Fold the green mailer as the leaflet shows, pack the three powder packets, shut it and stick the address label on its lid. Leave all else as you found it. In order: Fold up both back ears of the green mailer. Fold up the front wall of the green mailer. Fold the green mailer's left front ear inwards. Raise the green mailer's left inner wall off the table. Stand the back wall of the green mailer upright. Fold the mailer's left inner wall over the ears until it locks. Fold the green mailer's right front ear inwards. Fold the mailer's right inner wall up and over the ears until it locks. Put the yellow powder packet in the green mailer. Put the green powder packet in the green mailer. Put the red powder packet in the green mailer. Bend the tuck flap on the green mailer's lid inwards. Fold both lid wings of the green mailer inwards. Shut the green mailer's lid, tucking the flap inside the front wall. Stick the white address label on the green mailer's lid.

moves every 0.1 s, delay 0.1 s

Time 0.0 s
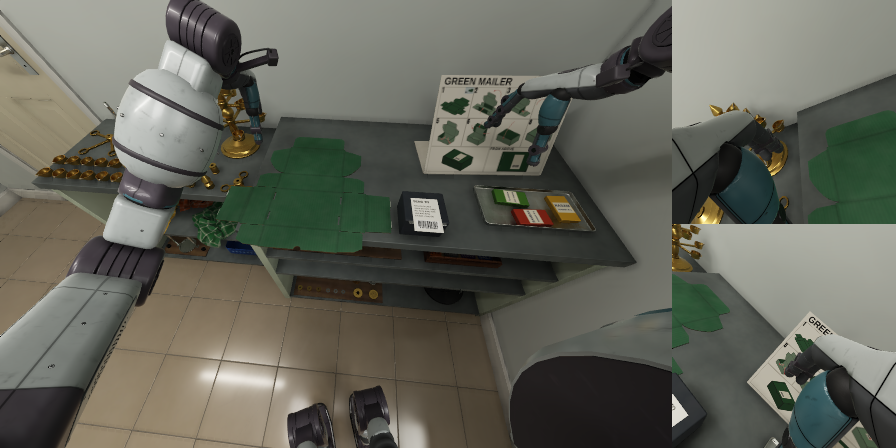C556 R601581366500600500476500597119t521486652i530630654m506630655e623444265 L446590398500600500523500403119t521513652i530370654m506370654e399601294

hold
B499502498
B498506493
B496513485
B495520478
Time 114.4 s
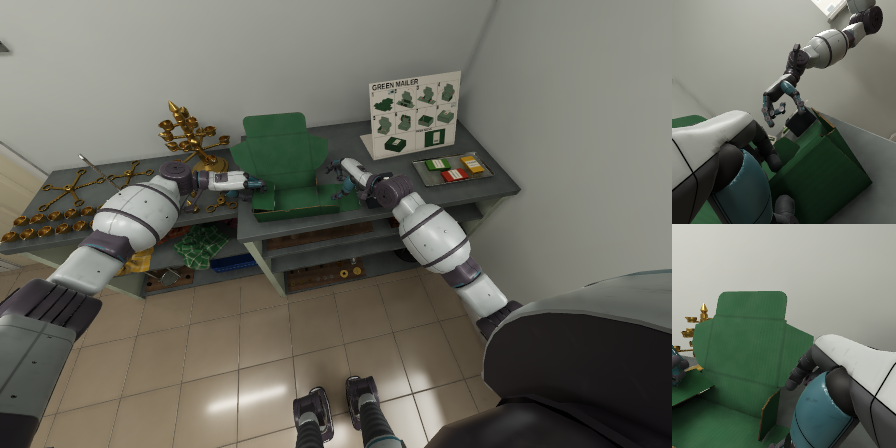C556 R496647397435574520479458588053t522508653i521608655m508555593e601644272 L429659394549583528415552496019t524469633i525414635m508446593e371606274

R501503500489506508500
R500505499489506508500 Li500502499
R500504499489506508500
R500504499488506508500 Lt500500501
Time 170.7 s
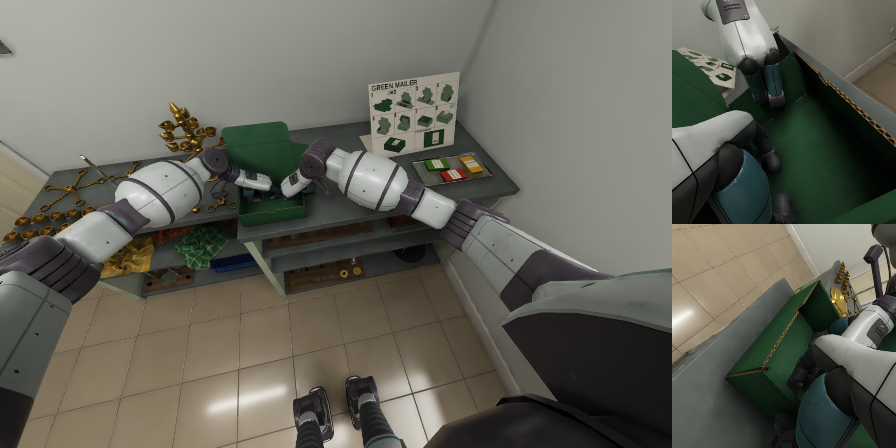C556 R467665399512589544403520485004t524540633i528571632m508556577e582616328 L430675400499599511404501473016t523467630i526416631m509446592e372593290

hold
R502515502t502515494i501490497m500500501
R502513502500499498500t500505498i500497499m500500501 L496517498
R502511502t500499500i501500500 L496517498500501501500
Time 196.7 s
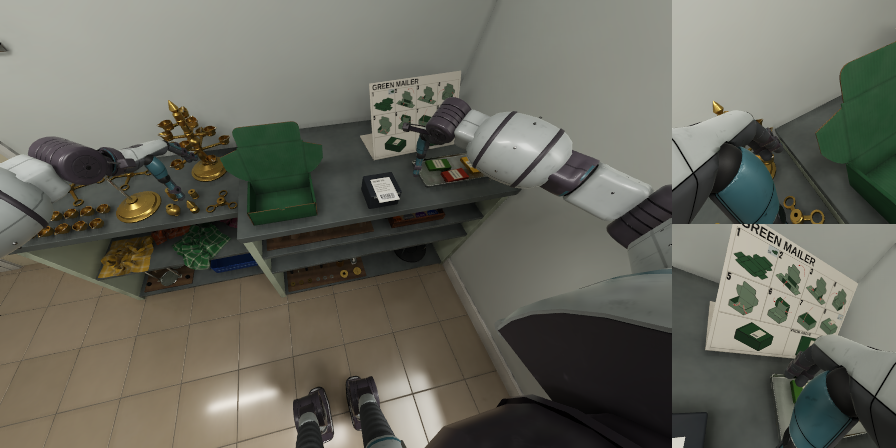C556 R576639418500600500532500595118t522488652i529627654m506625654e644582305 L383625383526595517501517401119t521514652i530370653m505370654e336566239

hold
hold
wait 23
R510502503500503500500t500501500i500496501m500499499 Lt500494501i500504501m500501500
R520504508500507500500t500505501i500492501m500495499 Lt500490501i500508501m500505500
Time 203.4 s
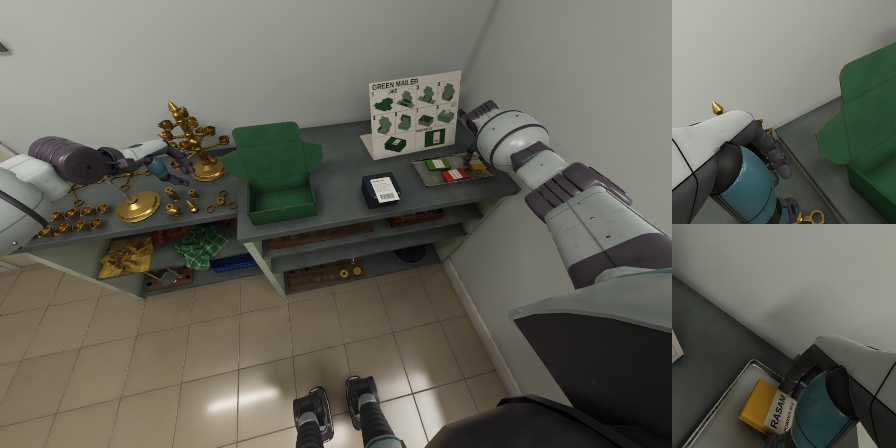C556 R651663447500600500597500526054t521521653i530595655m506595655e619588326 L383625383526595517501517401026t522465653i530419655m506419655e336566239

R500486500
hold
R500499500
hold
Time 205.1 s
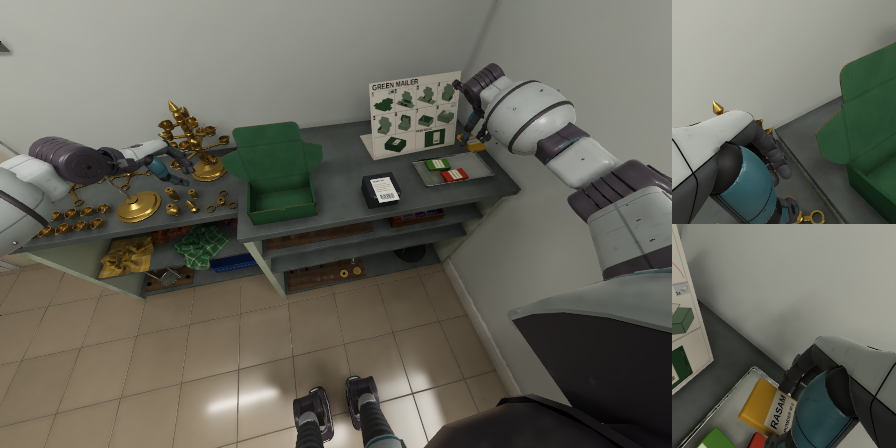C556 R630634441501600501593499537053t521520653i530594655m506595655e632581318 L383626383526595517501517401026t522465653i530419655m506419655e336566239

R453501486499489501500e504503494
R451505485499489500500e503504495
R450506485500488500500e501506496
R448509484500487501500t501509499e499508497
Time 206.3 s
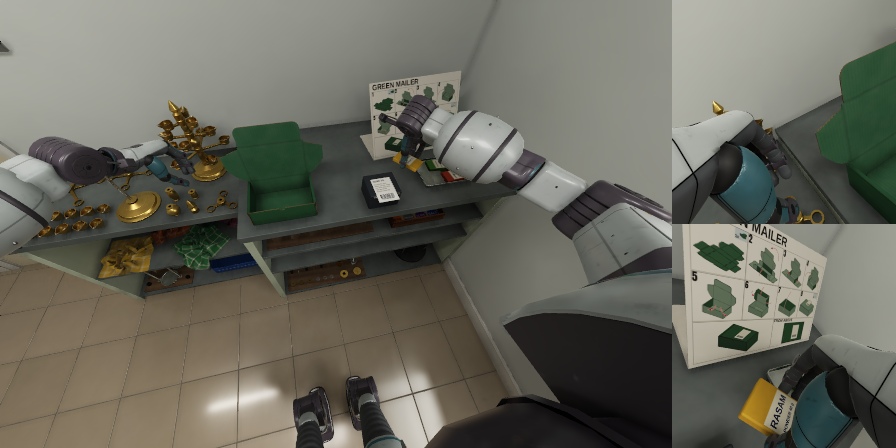C556 R566641421500600500562500578053t522521653i530594655m506595655e629590316 L383625383526595516501517401026t522465653i530419655m506419655e336566239

R457498486500490501500e488506506
R457499485499490501500e487507507
R458497485499491500500e485507508
R457498485500491500500e484507508
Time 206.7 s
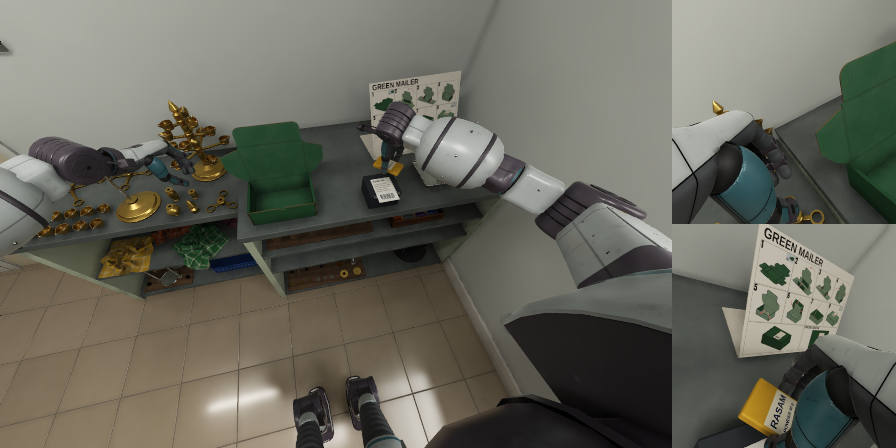C556 R546641415500600500550500587053t522521653i530594655m506595655e624594319 L383625383526595517501517401026t522465653i530419655m506419655e336566239

R457498486500491501500e484507508
R457499486500491501500e482508509
R458500485499491500500e481508509
R457499485500490500500e480507509
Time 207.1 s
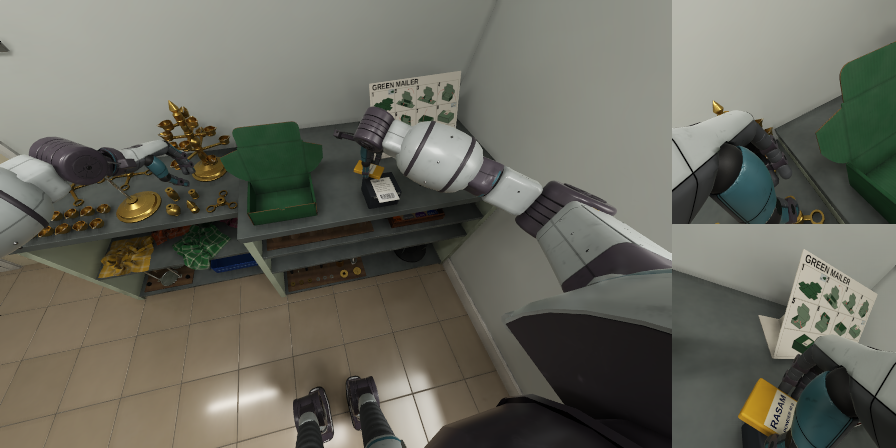C556 R528640409500600500537500593053t522521653i530594655m506595655e616597323 L383626383526595516501517401026t522465653i530419655m506419655e336566239

R457499486500490501500e479507509
R458501485499491501500e478507509
R457500486500491500500e477507509
R457500486500491500500e476507509
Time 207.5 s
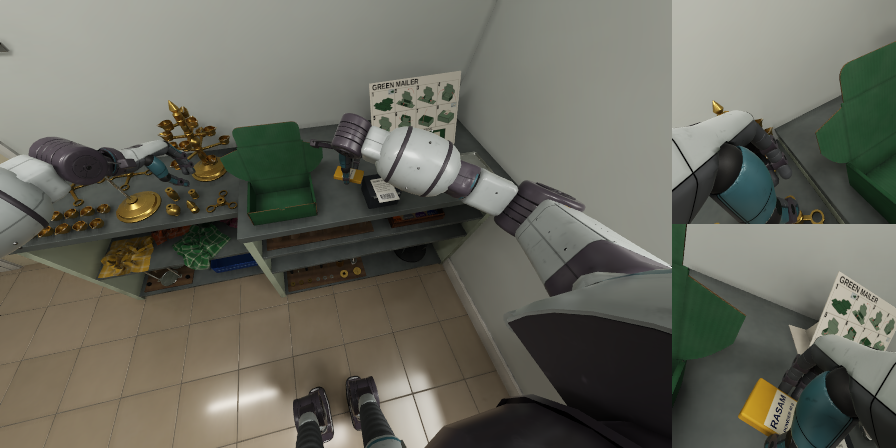C556 R509640402500600500524500597053t522521653i530594655m506595655e607600327 L383626383526595516501517401026t522465653i530419655m506419655e336566239

R457502485500491501500e476507508
R457502485500490501500
R457502486500490500500
R458504487500491500500
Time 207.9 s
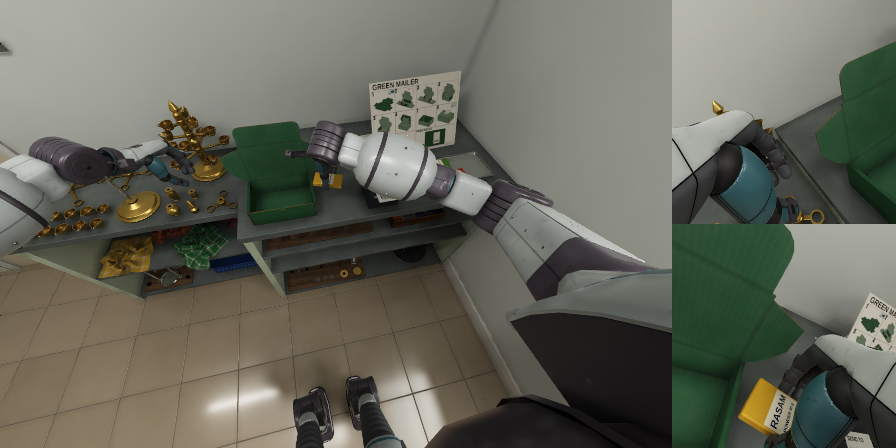C556 R490641396500600500510500600053t522521653i530594655m506595655e596603330 L383626383526595516501517401026t522465653i530419655m506419655e336566239

R457505489500491501500e472504508
R457506492500491501500
R456506495500491500500
R456507496500491500500
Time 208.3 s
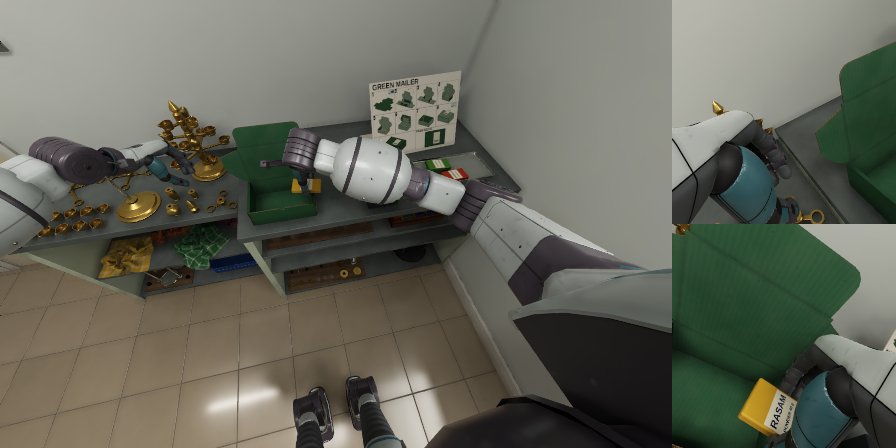C556 R472643391500600500496500600053t522521653i530594655m506595655e584605334 L383626383526595517501517401026t522465653i530419655m506419655e336566239

R457507497500491501500e469501506
R463507497500492501500e474500505
R472505498500494501500e480500503
R485503498
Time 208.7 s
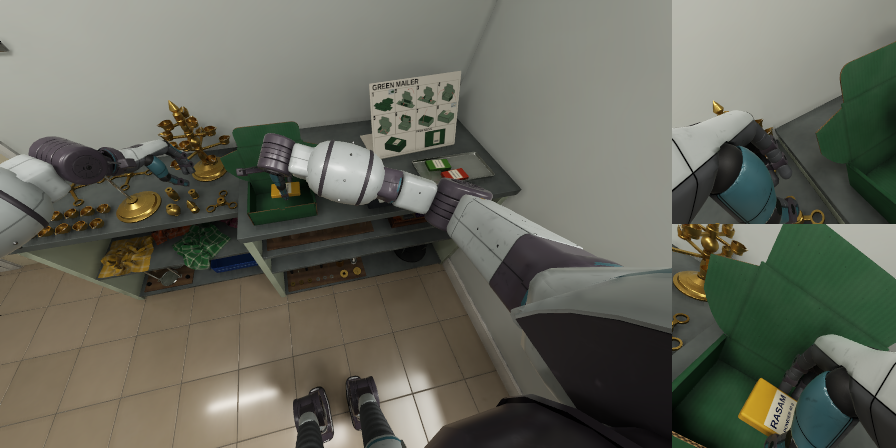C556 R454646390500600500483501599053t522521653i530594655m506595655e570606337 L383626383526595517501517401026t522465653i530419655m506419655e336566239

hold
hold
hold
hold
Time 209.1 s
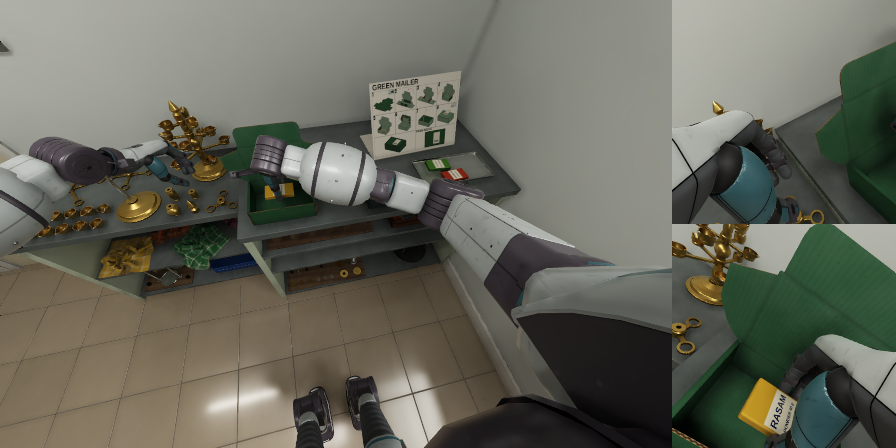C556 R449647390500600499481501598053t522521653i530594655m506595655e567607337 L383626383526595517501517401026t522465653i530419655m506419655e336566239

hold
R500520501
R500539501
R500547500e499516490
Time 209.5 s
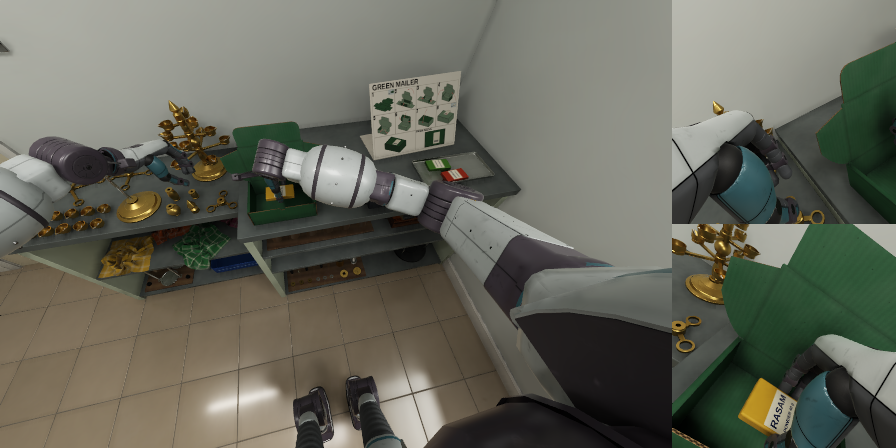C556 R450652390500600499481501598053t522521653i530594655m506595655e567608336 L383626383526595517501517401026t522465653i530419655m506419655e336566239

R499539501501500500500e498511492
R499529500e499509493
R500519499t501506499i500496499
R501509499t500502500i500499500m500499500
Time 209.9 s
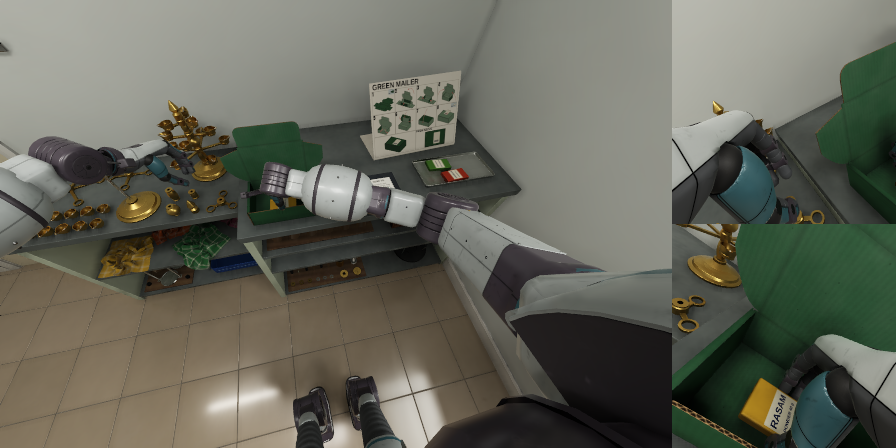C556 R449667390500600500481500598053t522521653i530594655m506595655e566613332 L383626383526595516501517401026t522465653i530419655m506419655e336566239

R501503500t500499500i500501500m500501500
hold
Ri500501500m500502500
Rt500499500i500502500m500502500
Rt500497500i500504500m500504500
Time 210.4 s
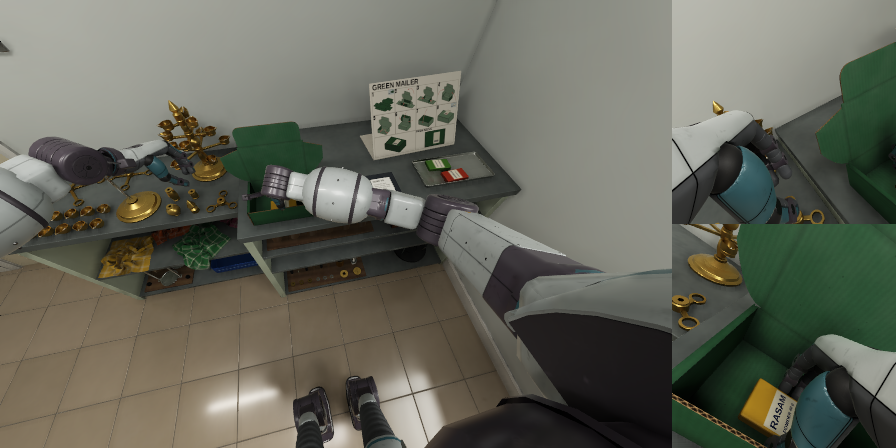C556 R449668390500600500480500598056t522519653i530595654m506596654e567614331 L383626383526595517501517401026t522465653i530419655m506419655e336566239

Rt500494500i500508500m500508500
Rt500493500i500509500m500508500
Ri500508500m500507500
Rt500495499
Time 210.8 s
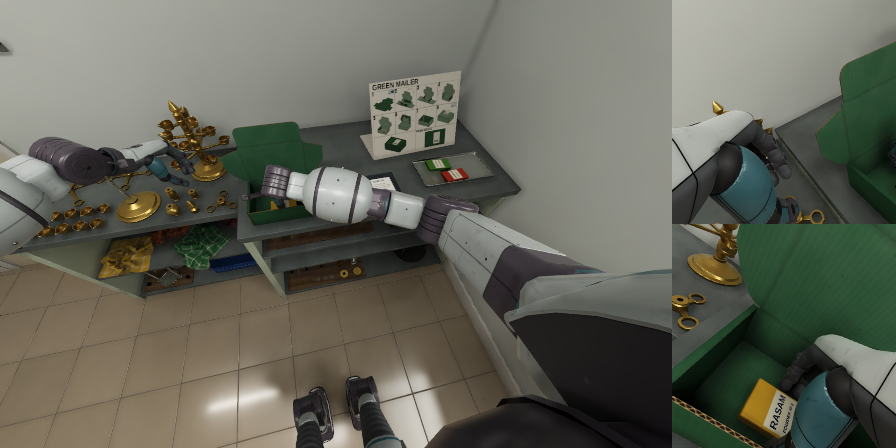C556 R449668390500600500481500598067t522514653i530602654m506602654e567614331 L383626383526595516501517401026t522465653i530419655m506419655e336566239

hold
hold
hold
Rt500500501i500499500m500501500
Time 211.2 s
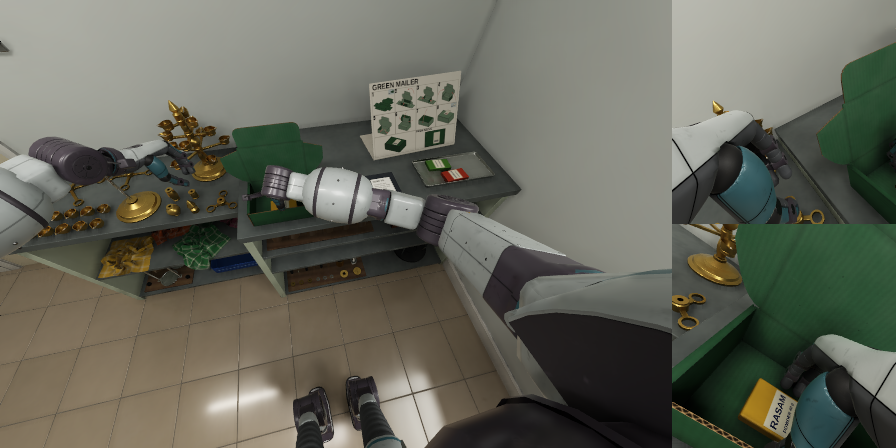C556 R449668390500600500481500598072t522512653i530605654m506604654e567614331 L383626383526595517501517401026t522465653i530419655m506419655e336566239

Rt500504500i500498500m500500501
Rt500508500i500495500m500498500
R500499500t500509500i500494500
R499488499t500503500i500499500m501500500
R497473499t500494500i500505500m500504500
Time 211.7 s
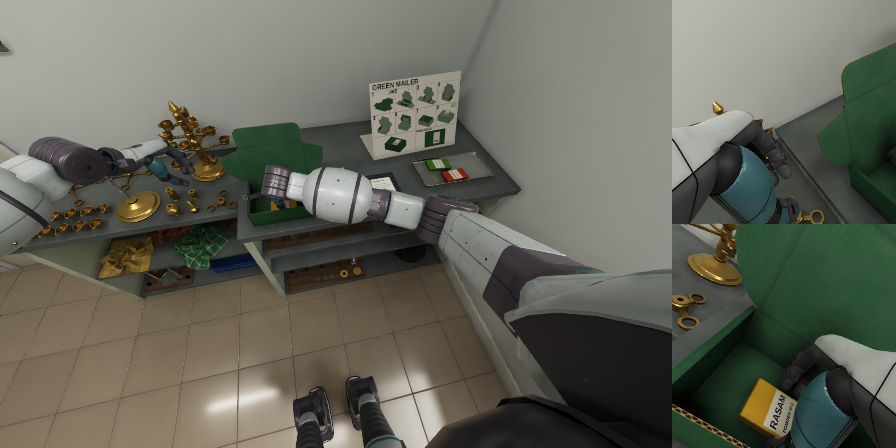C556 R449668390500600500481500598063t522518653i530601654m506603654e567614331 L383626383526595517501517401026t522465653i530419655m506419655e336566239

R497458498t500488500i500509500m500506500e499485511
R500453497t500489500e501482513
R510458499e509484510
R523469501e520488506
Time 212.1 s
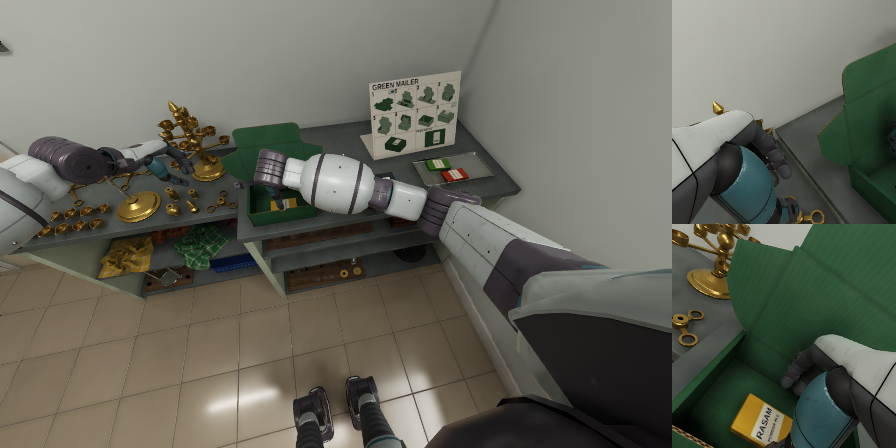C556 R449653389500600500481499598078t521509653i530608654m506608654e567609335 L383625383526595517501517401026t522465653i530419655m506419655e336566239

R538480504e534490500
R549489505499501500500e543492495
R553493507e547491492
R553496509e547491490
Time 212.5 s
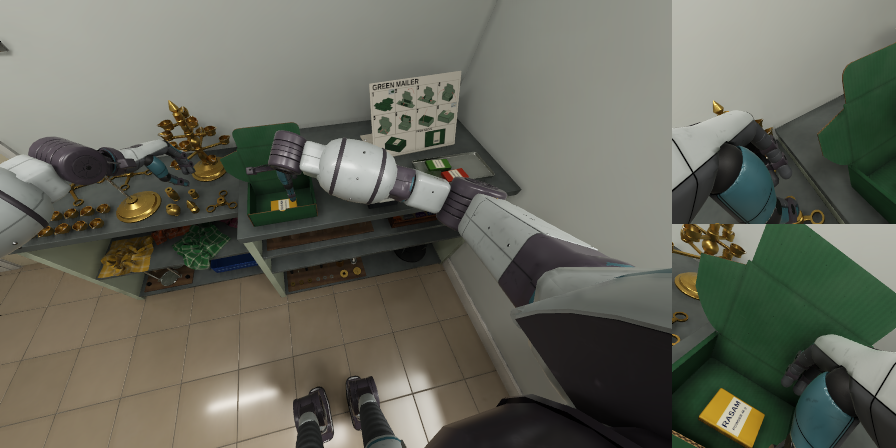C556 R464643390500600500481500598081t521507653i530609654m506609654e581605335 L383625383526595517501517401026t522465653i530419655m506419655e336566239

R551496511e544489490
R549496513500501499500e541488489
R548497514e538487489
R547497516500501500500e537487488
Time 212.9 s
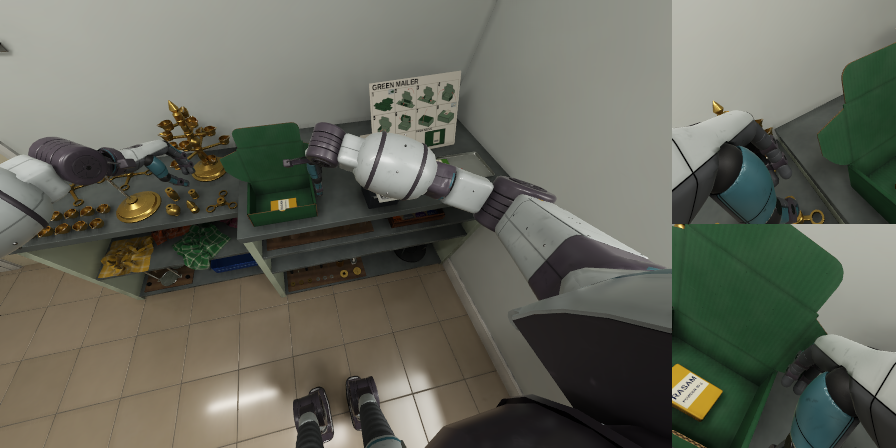C556 R486641394500600500482500598081t521507653i530609654m506609654e600600331 L383626383526595517501517401026t522465653i530419655m506419655e336566239

R547499516e535487487
R547499517e534486486
R547498517500501500500e532485486
R547499516e531485485
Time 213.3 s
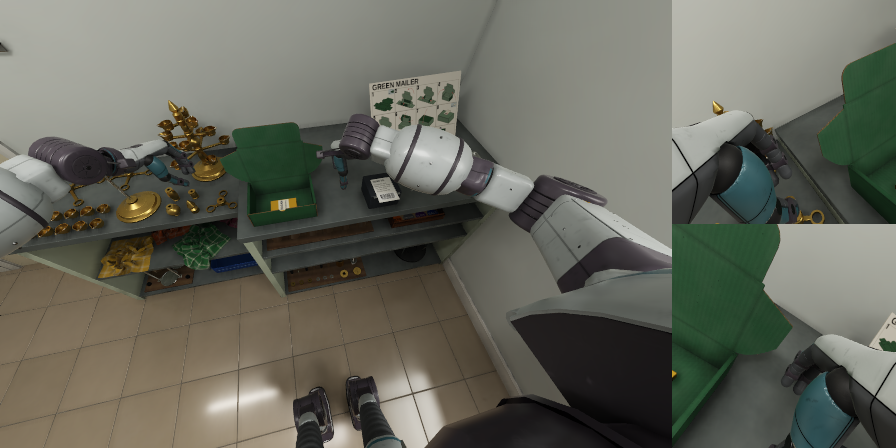C556 R506640401500600500483500598081t521507653i530609654m506609654e616594325 L383625383526595517501517401026t522465653i530419655m506419655e336566239

R547499517500501500500e529485485
R547500518e527485485
R547501518500501500500e525486486
R547501518e523486486
